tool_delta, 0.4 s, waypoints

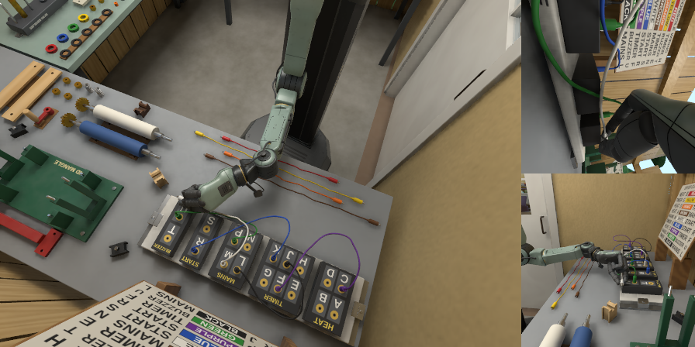R -203 777 258, -88 47 9, -34 -47 -81, 0, tips 17 42 150, 21 70 152, 8 52 85, -14 49 75. Base. Camera 852, 2 91 41, 100 -2 0

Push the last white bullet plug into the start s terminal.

R502499502501501500499t503506499i501494499m499500501r500499501 B500500500
